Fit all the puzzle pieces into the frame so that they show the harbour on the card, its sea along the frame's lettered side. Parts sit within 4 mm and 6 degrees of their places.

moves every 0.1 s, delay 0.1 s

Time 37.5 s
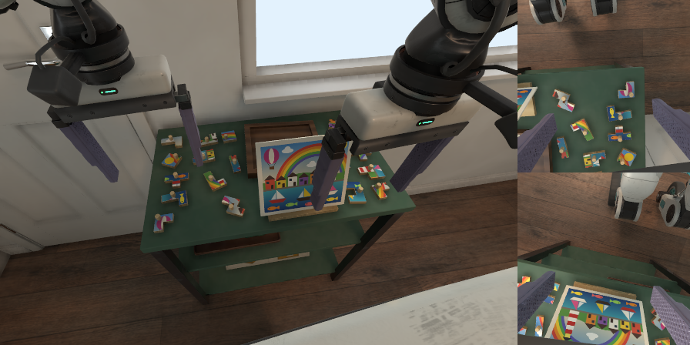C551 R537578301500600500403500475128e602481277 L455578314500600500403500475128e395509269 E486551

hold
E509507
E530523
E551539
E557543
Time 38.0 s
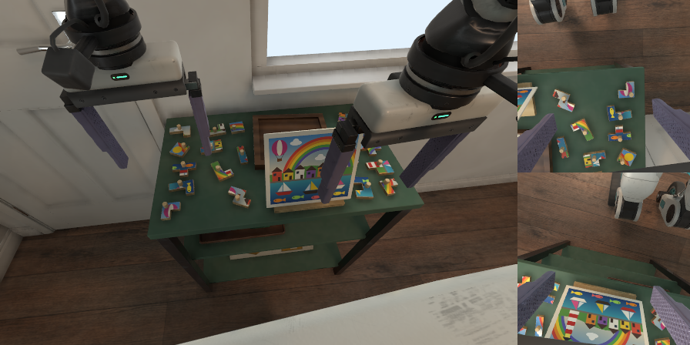C556 R544576298500600500401500485128e606480267 L464576319500600500401500485128e400508280 E492556

E541531
hold
hold
hold
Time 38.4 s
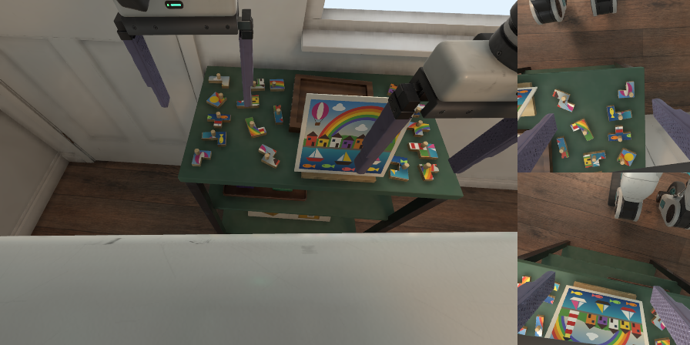C562 R552574293500600500400500499128e610478254 L476574325500600500400500499128e407506295 E500562

hold
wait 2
R499497500 L496497497
R499493500e504504501 L490493494
R498488501e507507501 L482488489
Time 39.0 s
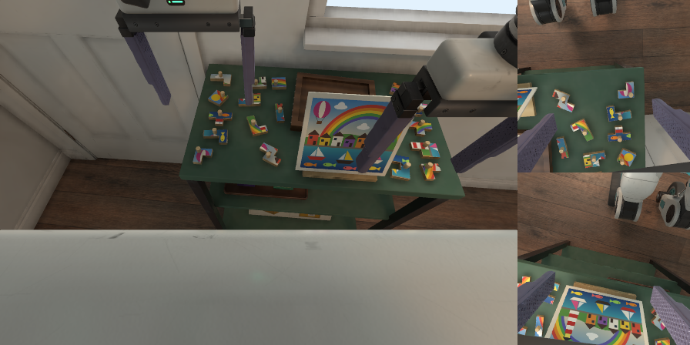C562 R552574293500600500400500499128e610478253 L476574324500600500400500499128e406506295 E500562

R497484502e503503499 L475484485
R495481502e499498497 L467481480
R495479502 L460480476
R495481502 L457482473
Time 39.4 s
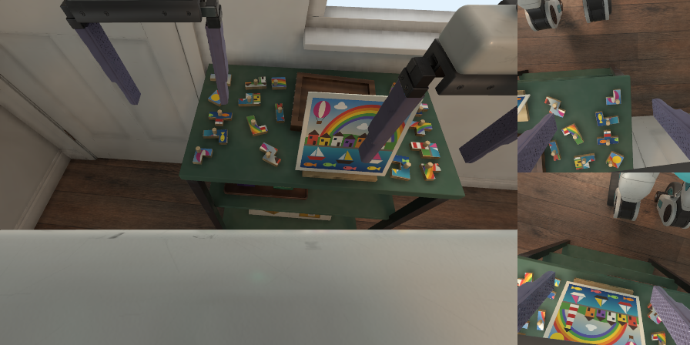C562 R551566294500600500400500499128e611478252 L463566316501600500400501499128e392504284 E500562

R494484503e498498502 L456484473
R495489503e500502506 L459489475499500501500
R496493503e500502506 L463493478
R497497502e499501504 L471496482
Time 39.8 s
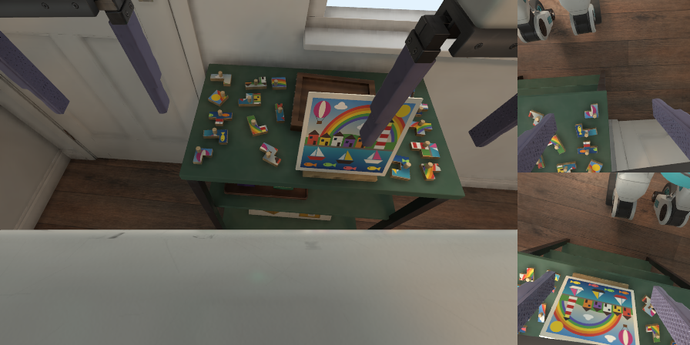C562 R549560295500600500400500499128e610478254 L445560305501600501400501499128e377507269 E500562

R497498501 L478498486
L486499491
L492500495
hold
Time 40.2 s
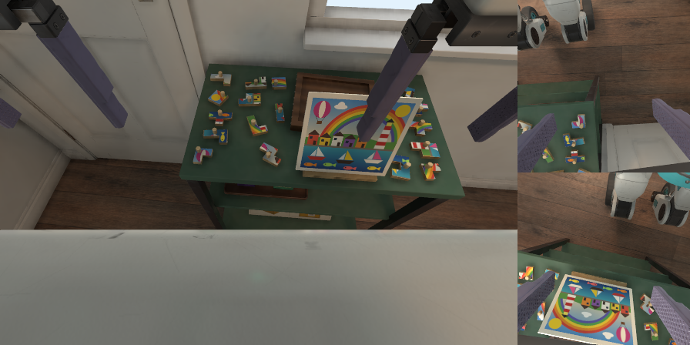C562 R548559295500600500400500499128e610478255 L436559300501600500400501499128e373510264 E500562

L499500500
hold
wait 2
R500500501
R502499501500501500500
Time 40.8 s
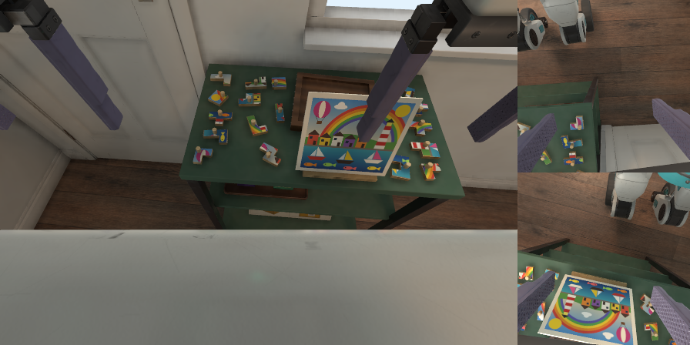C562 R548559295500600500400500499128e610478254 L435559299500600500400500499128e372510263 E500562

R505498502501503500500
R508496503502504501500e506501490
R511495503502505501500e507501487
R513494504502506502500e508503486
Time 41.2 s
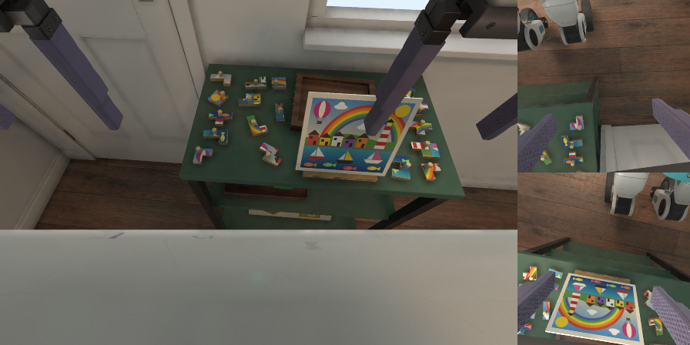C562 R551557296499600502400499505128e612479251 L435559299500600500400500499128e372510263 E500562

R515494504502507502500e510505484
R517493504503508503500e511506482
R518493504503509503500e512507480
R519493503503510504500e513510479
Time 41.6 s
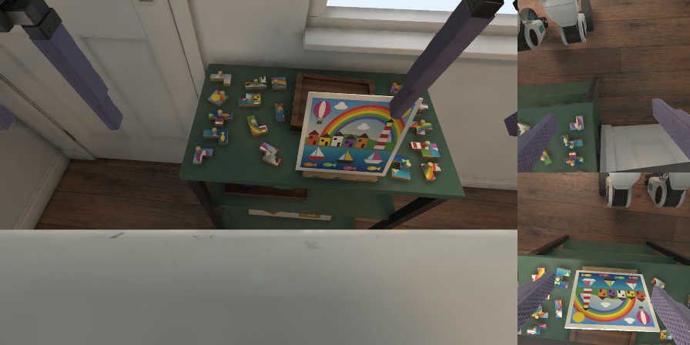C562 R557555298495600506401494515128e616481245 L435559299500600500400500499128e372510263 E500562

R520493502503510505500e514513478
R520494501502510505500e514515478
R519495500502510506500e514518479
R517496500502510507500e515521479
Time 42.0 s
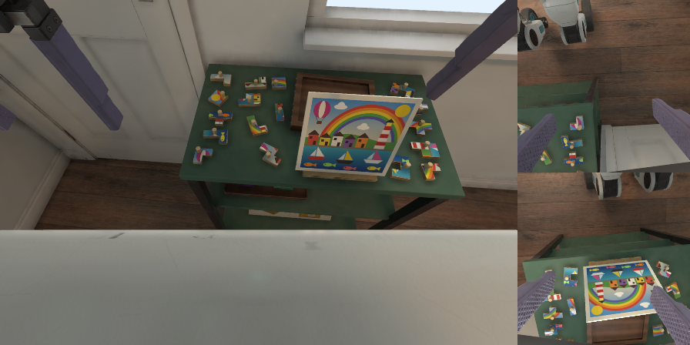C562 R566552299488599511406485530128e622487236 L435559299500600500400500499128e372510263 E500562

R515498499502509508500e515524481
R513500499501508509500e514527484
R509502499501507510500e513529487
R505503499500506510500e512530491
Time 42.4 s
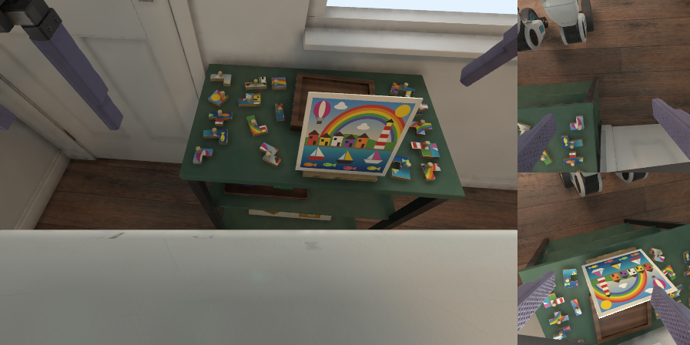C562 R572551299476596516414471542128e629498227 L435559299500600500400500499128e372510263 E500562

R502504500500504510500e511532496
R497505501499502511500e510534502
R492506501499500510500e508532507
R488507501499498509500e507532509
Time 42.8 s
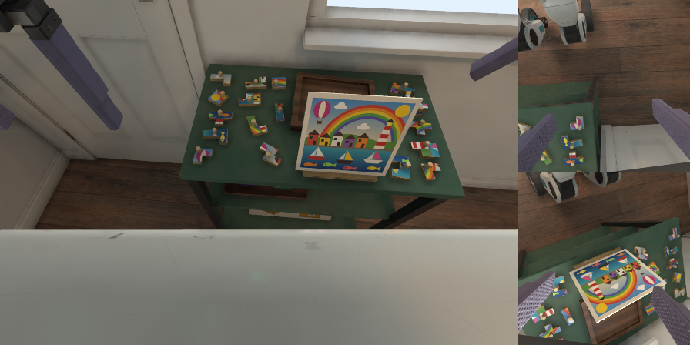C562 R572553299460590517422457546128e634513225 L435559299500600500400500499128e372510263 E500562

R484506502499497509500e505531516
R481505503498495508500e503529522
R478504502498493506500e501526527
R476504502499492504500e499521529 Le500499499
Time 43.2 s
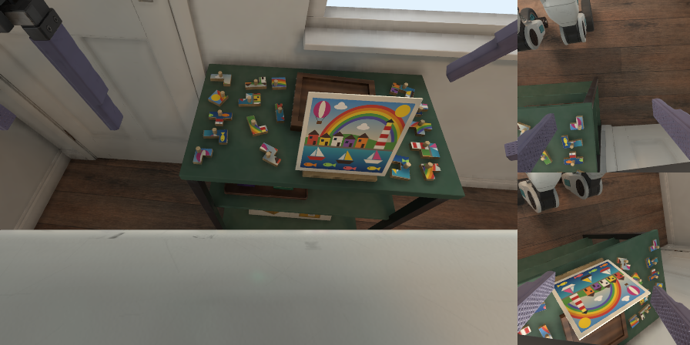C562 R564556300448585512425449542128e636527232 L435559299500600500400500499128e372510263 E500562

R474502502499491502500e497515532
R473501500499490501500e495510535
R474502500499490499500e493503534
R476501499499490497500e492498534
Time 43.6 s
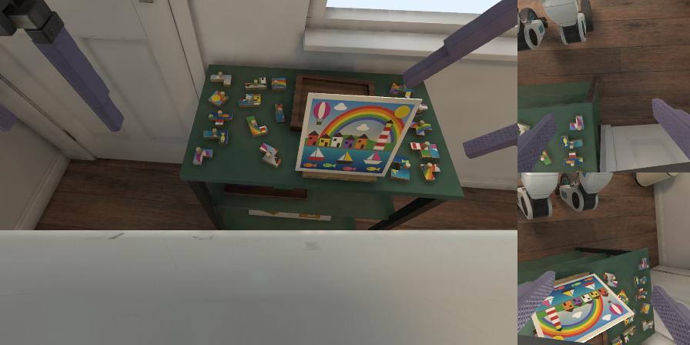C562 R553557300445584503421447532128e635534246 L435560299500600500400500499128e372509263 E500562

R477500498500489495500e490493533 Le500500500
R480501498501490494500e489491531
R483501498501491493500e488486528 Le500498499
R486502498501491491500e487483526
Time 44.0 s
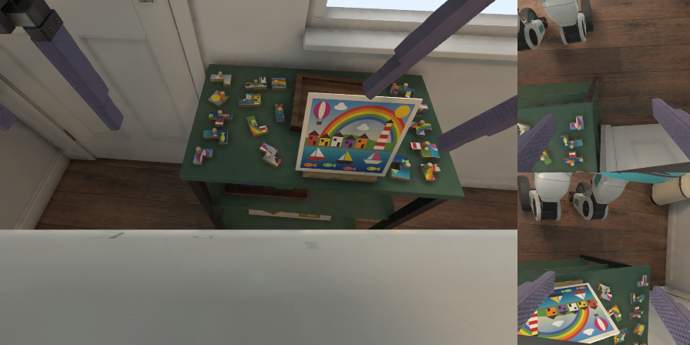C562 R542558299454589494412456518128e629530264 L435560299500600500400500499128e372509263 E500562

R488501498502492490500e486478523
R491501499502494490500e486476519
R495502499502495489500e486478517
R497502500503495489500e486477514
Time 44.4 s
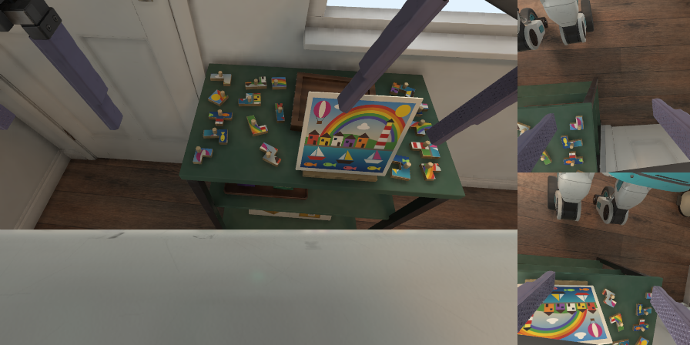C562 R539558298470595492405471507128e622520273 L435559299500600500400500499128e372509263 E500562

R499501501503496490500e487479511
R501500501503497490500e488479508
R502500502503498490500e489479506
R502500502502498491500e489480505
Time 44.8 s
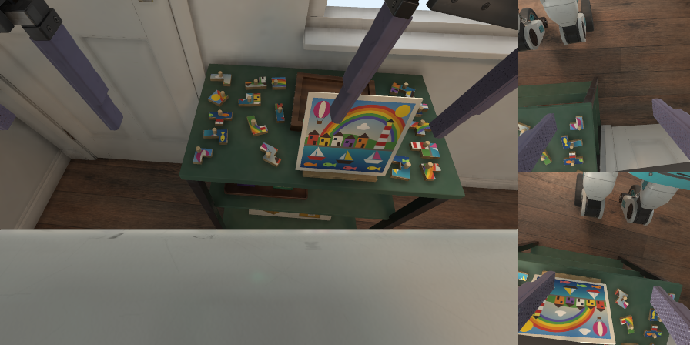C562 R539558299485599495401485501128e618513277 L435559299500600500400500499128e372509263 E500562

R503500502502499492500
R504499502502499493500e493485501
R504499501502499495500e494487499
R502499501502500496500e496491500
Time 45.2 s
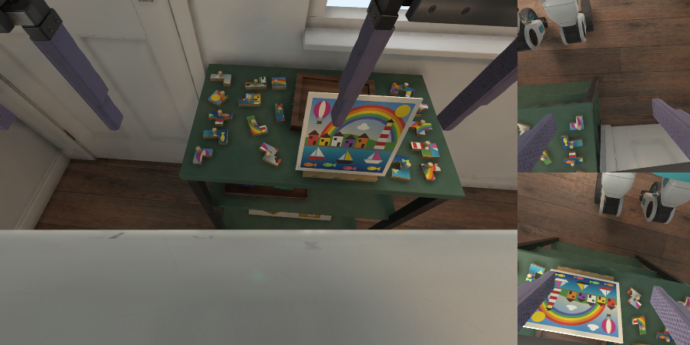C562 R540558300496600498400496499128e613505278 L435559299500600500400500499128e372509263 E500562

R502500501501500497500
hold
hold
hold
B500500498
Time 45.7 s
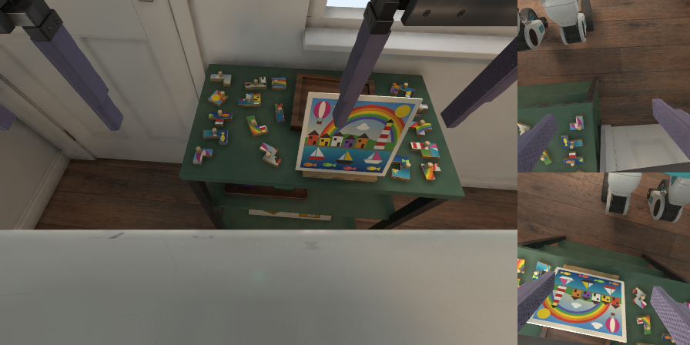C562 R541558300500600500400500499128e612503279 L435560299500600500400500499128e372509263 E500562

B500500492
B500500484
B500500476
R501500500 B500500468
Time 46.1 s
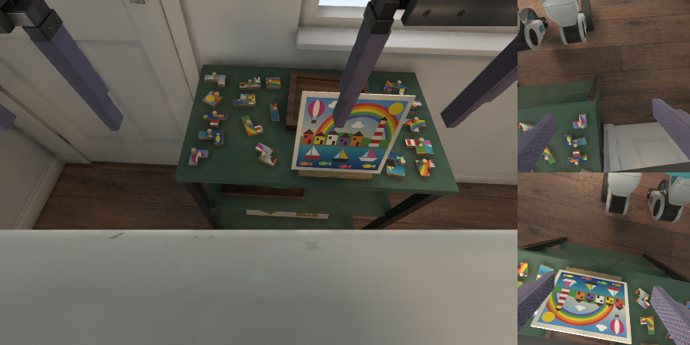C562 R541558300500600500400500499128e611503280 L435560299500600500400500499128e372509262 E500562

B500500460
L501500500 B500500453
B500500447
B500500441
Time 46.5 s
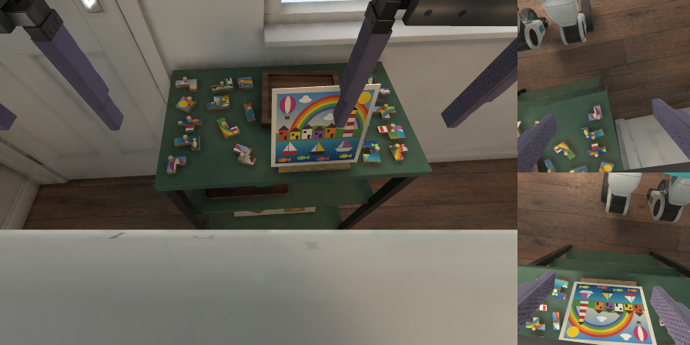C562 R541558300500600500400500499128e611503281 L436560299500600500400500499128e371509260 E500562

B500500435
B500500430
R501500500 L501500501 B500500427
R501500500500501499500 B500500424
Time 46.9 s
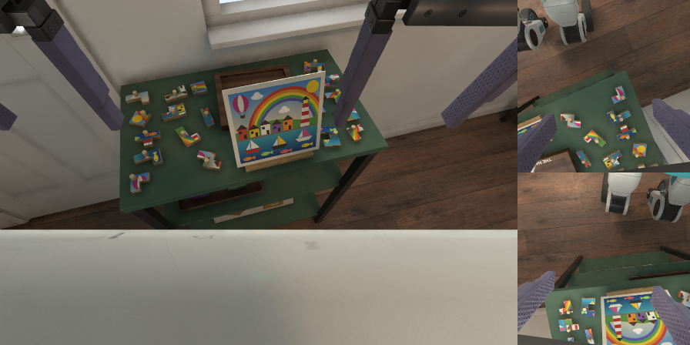C562 R541558300499600500400499499128e610503282 L436560299500600500400500499128e371509259 E500562

B500500421
R500500499500500500500 B500500420
B500500420
B500500420
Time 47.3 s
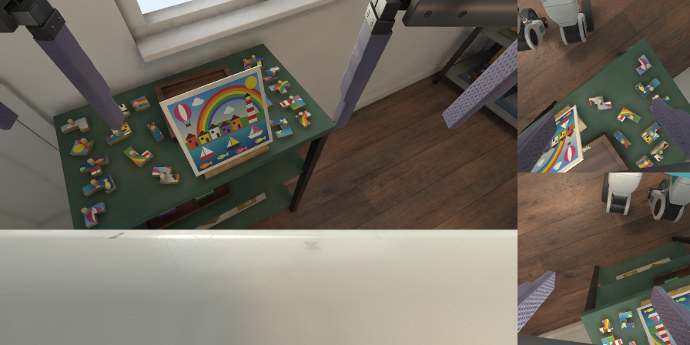C562 R541558300500600500400500500128e612503278 L436560300500600500400500499128e372509263 E500562

B500500421
B500500423
B500500426
B500500430
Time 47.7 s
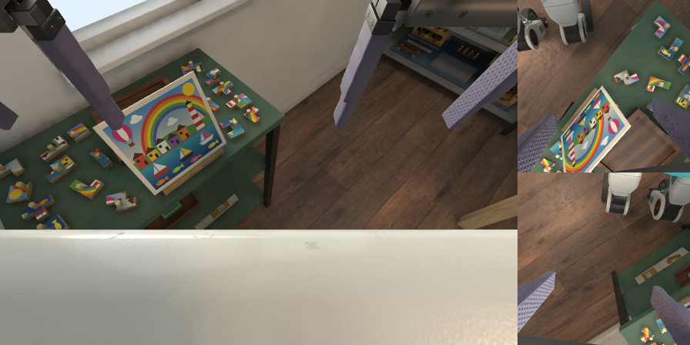C562 R541558300500600500400500500128e612503278 L436560300500600500400500499128e372509263 E500562

B500500435
B500500440
B500500446
R499500501 L499500499 B500500452
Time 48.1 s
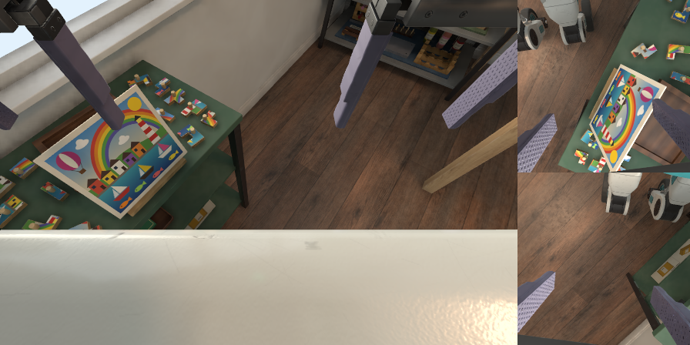C562 R541558300500600500400500500128e612503278 L436560300500600500400500499128e372509263 E500562

B500500459
B500500467
B500500475
B500500483
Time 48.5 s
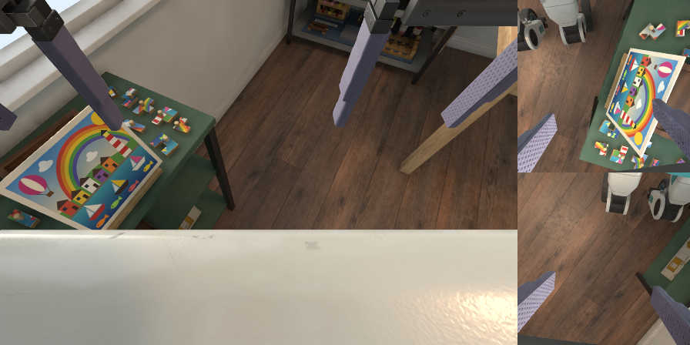C562 R541558300500600500400500500128e611503280 L436560299500600500400500499128e372509262 E500562

R499500500 L499500500 B500500491
B504500497
B516500500
R500500501 L500500501 B531500501
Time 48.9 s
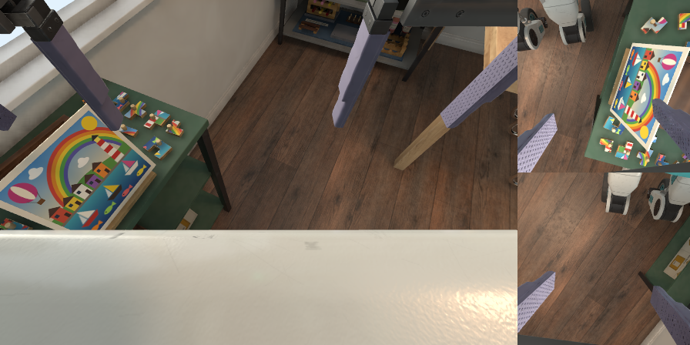C562 R541558300500600500400500500128e612503280 L435559300500600500400500499128e372509264 E500562

B544500500
B551500500
B551500500
B544500500
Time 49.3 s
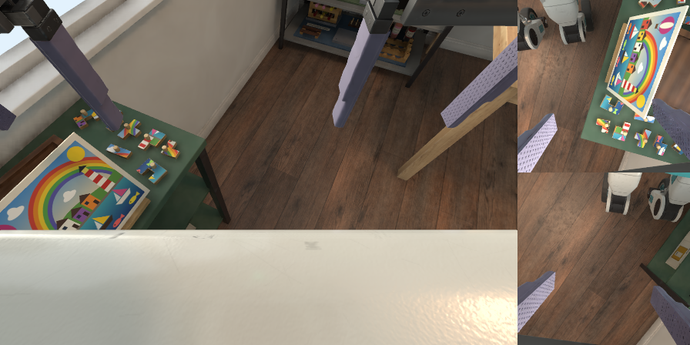C562 R541558300500600500400500500128e612503279 L435559299500600500400500499128e372509262 E500562

B531500500
B515500500
B503500504
B500500513
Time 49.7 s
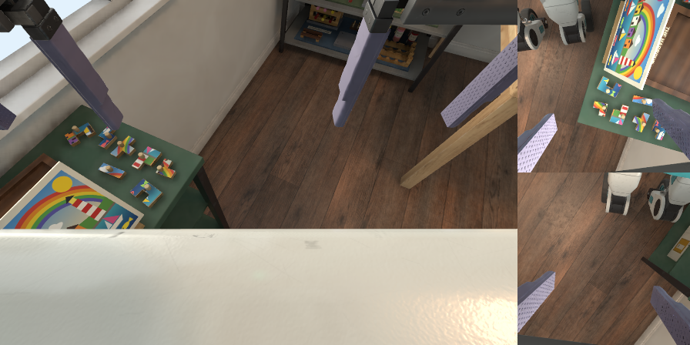C562 R541558300500600499400500500128e612503278 L435560299500600499400500499128e372509262 E500562

B502500525
B505500536
R499500501500499500500 B508500546
L499500499 B510501554
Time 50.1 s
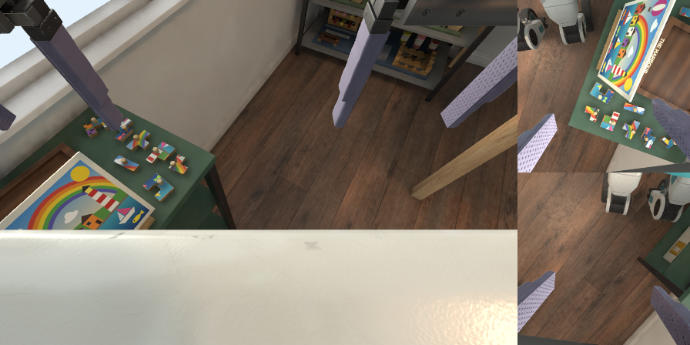C562 R541558300500600500400500499128e613503276 L435559299500600500400500499128e373509265 E500562

R499500501 B511501562
B511501569
B511500573
B512500575
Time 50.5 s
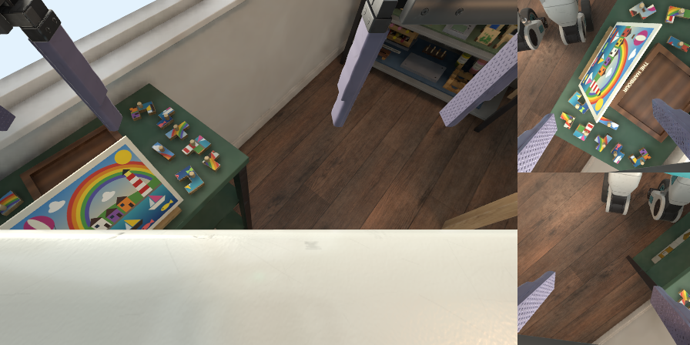C562 R540558300500600500400500499128e613503275 L435559299500600500400500499128e373509265 E500562

B512501576
B512501576
B512501573
B511501568
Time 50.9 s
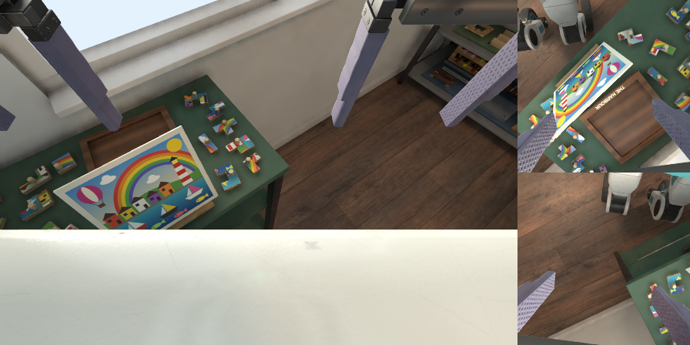C562 R540558300500600500400500499128e612503279 L435559299500600500400500499128e372509262 E500562

B510501561
B508500554
B507500545
B505500535
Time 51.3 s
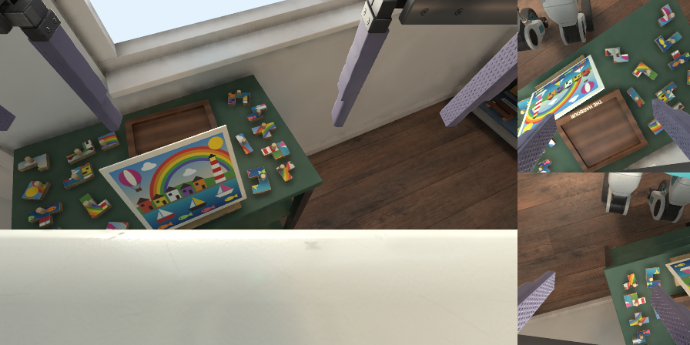C562 R540558300500600500400500499128e613503277 L435560299500600500400500499128e373509264 E500562

R501500500 B504500524
B502500513
R501500499 L501500501
B500500501
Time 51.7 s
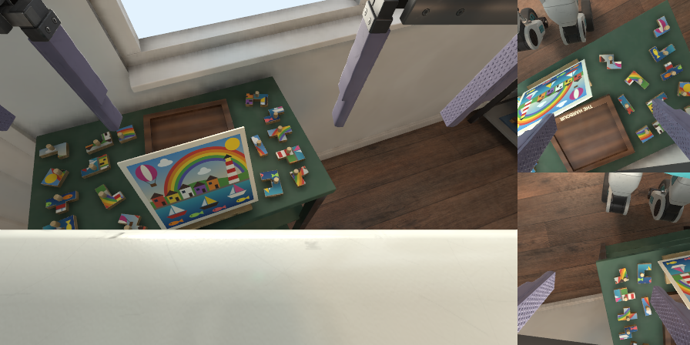C562 R541558300500600500400500499128e612503279 L435559299500600500400500499128e372509263 E500562

B501500502
L500500500 B501500504
B501500506
B501500508
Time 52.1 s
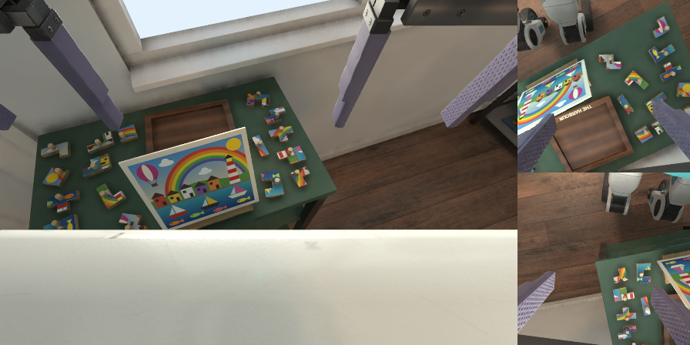C562 R541558300500600500400500499128e612503279 L435560299500600500400500499128e372509263 E500562

B501500509
L500500500 B502500510
B502500511
B502500512
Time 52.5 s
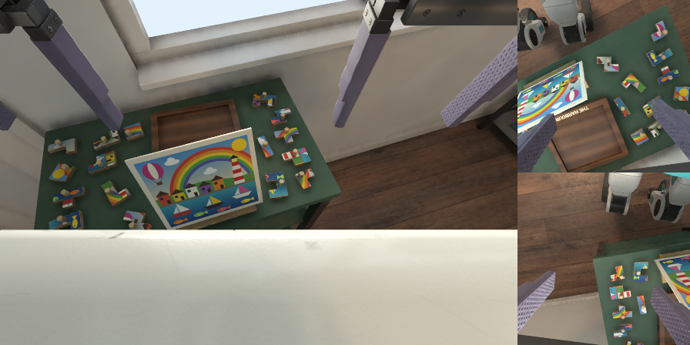C562 R541558300500600500400500499128e612503278 L435559299500600500400500499128e372509263 E500562

B502500513
B502500514
B502500515
B503500516
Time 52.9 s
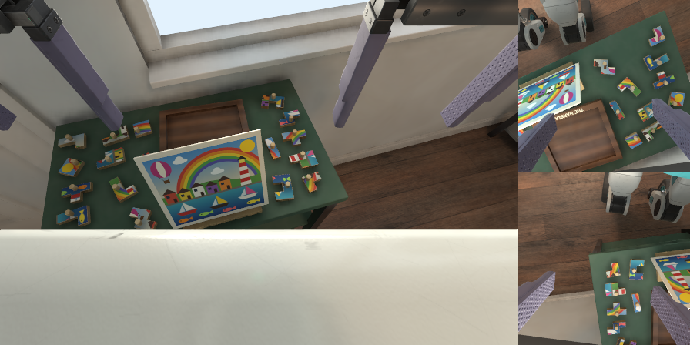C562 R541558300500600500400500499128e612503279 L435559299500600500400500499128e372509263 E500562

B503500516
B503500517
B502500517
B502500517
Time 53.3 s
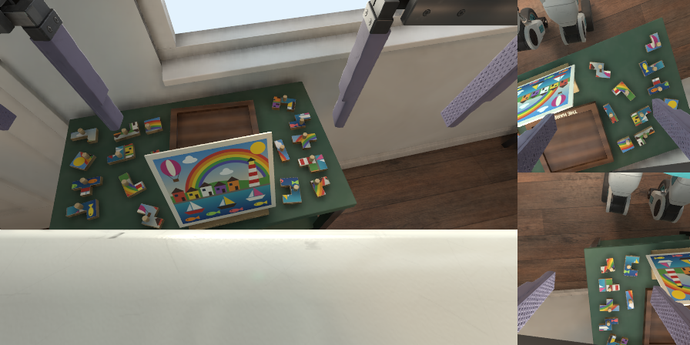C562 R541558300500600500400500499128e612503279 L435559299500600500400500499128e372509263 E500562

B503500517
B503500517
B503500517
B503500517
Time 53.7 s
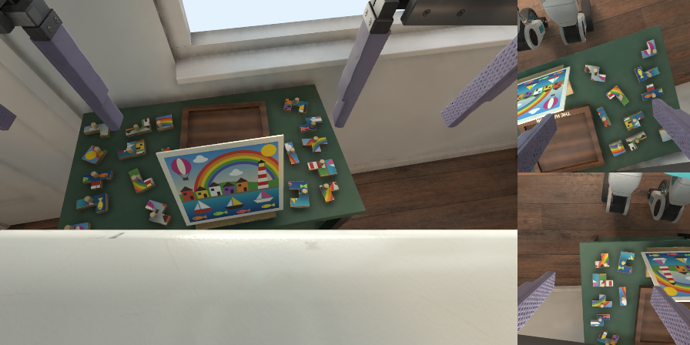C562 R541558300500600500400500499128e612503279 L435559299500600500400500499128e372509263 E500562

B502500516
B502500515
B502500515
B503500514
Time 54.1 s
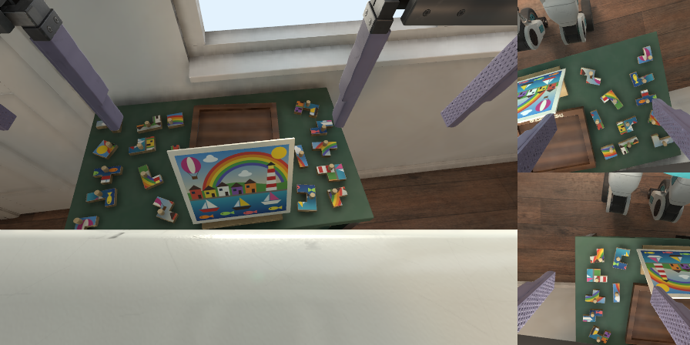C562 R541558300500600500400500499128e612503278 L435559299500600500400500499128e372509263 E500562

B502500513
B502500512
B502500511
B502500510
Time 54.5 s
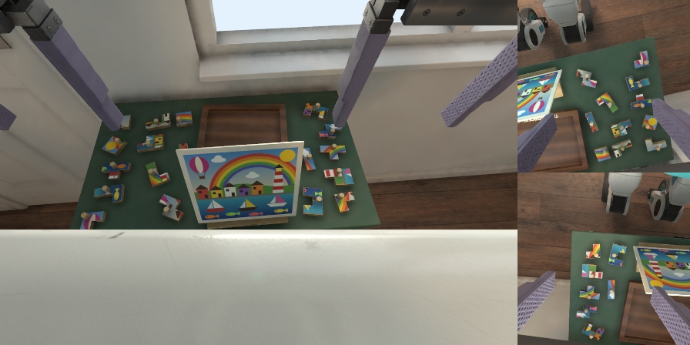C562 R541558300500600500400500499128e612503278 L435559299500600500400500499128e372509263 E500562

B501500508
B501500507
B501500505
B501500504
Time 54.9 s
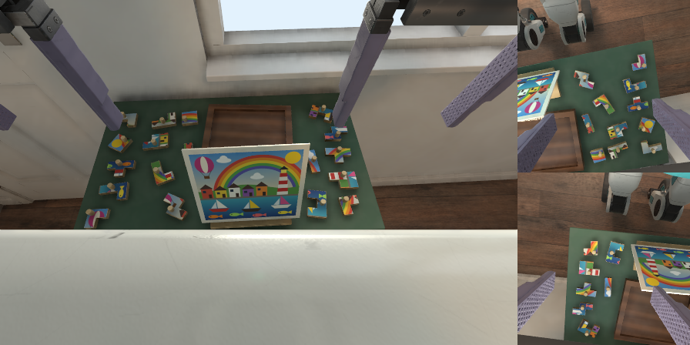C562 R541558300500600500400500499128e612503279 L435559299500600500400500499128e372509263 E500562

hold
B500500501
hold
hold
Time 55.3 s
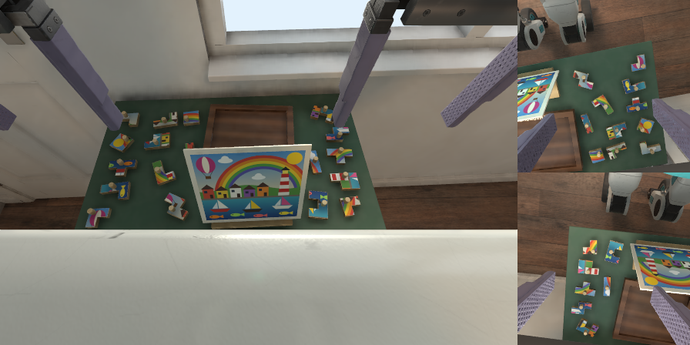C562 R541558300500600500400500499128e612503279 L435559299500600500400500499128e372509263 E500562

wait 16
L498505499500500500460
L494511499500500500460
L489520498500499500460
L485529496
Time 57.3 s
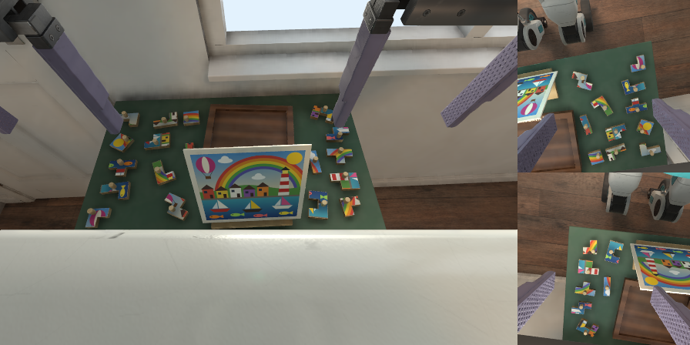C562 R541558300500600500400500499128e612503279 L434562299500600500400500499128e371511262 E500562

L480538495
L476545495500499500460
L474548494500498500460
L474549494500499500460
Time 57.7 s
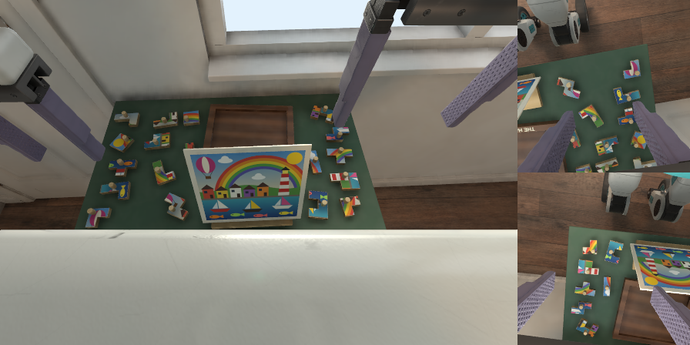C562 R541558300500600500400500499128e612503279 L426578297500600499400500498069e366521254 E500562

L474549494501499501478
L475549494
L476546494500499500500
L478541495500499500500
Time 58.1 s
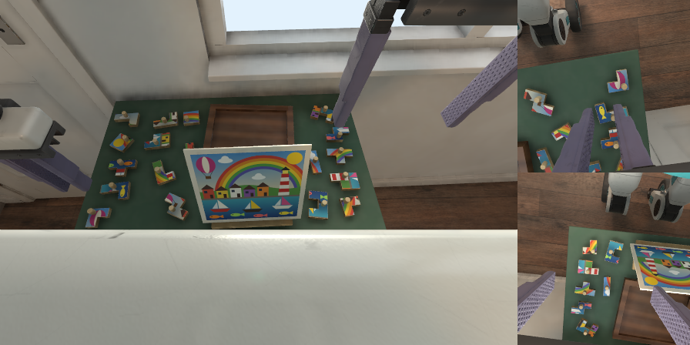C562 R541558300500600500400500499128e612503279 L414600294500600500400500496026e362530241 E500562

L482532496
L488524497
L492517498500499500500
L495512499
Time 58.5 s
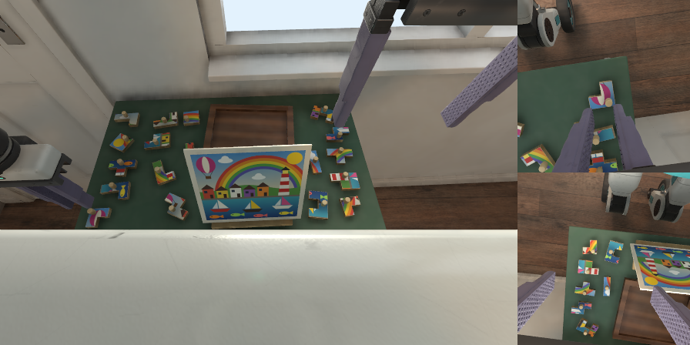C562 R541558300500600500400500499128e612503279 L406616292500600500400500495026e361533234 E500562

L498512500
L500514500
L500509501
L500503500
